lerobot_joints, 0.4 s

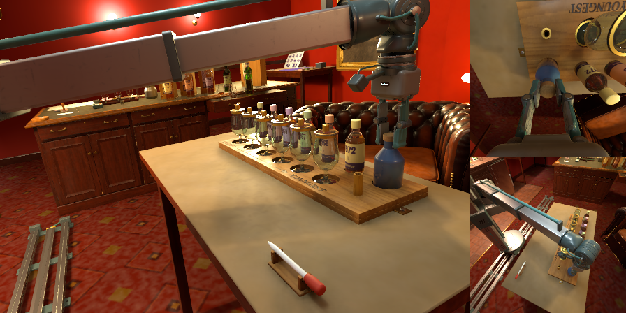R joints 74 95 278 277 0 -95 -21, 332 -972 122, 0 0 -100, 80 60 0, 26. Torso joints 575. Base. Camera -310 -791 309, 93 21 -31, 19 -98 -9
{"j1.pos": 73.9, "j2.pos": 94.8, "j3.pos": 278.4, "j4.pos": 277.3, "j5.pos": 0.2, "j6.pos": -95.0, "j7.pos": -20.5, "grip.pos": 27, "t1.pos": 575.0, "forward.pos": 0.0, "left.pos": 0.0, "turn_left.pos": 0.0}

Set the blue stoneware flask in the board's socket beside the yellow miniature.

{"j1.pos": 73.7, "j2.pos": 94.8, "j3.pos": 277.5, "j4.pos": 276.4, "j5.pos": -0.2, "j6.pos": -94.7, "j7.pos": -20.4, "grip.pos": 50, "t1.pos": 575.1, "forward.pos": 0.1, "left.pos": 0.0, "turn_left.pos": 0.0}
